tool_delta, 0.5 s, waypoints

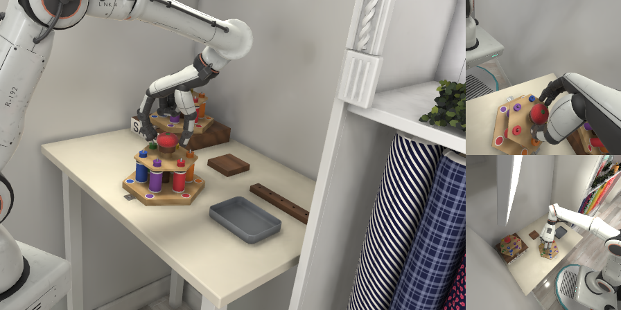R -114 441 1063, 1 100 1, -95 1 30, 65, tips 22 23 177, 34 109 178, 9 109 178, -14 57 94, -30 55 85. Camera 587, 5 41 91, 99 -12 0

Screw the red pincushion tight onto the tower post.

R500500500500501501489t500506500i500494500m500494500r500500499l500500500
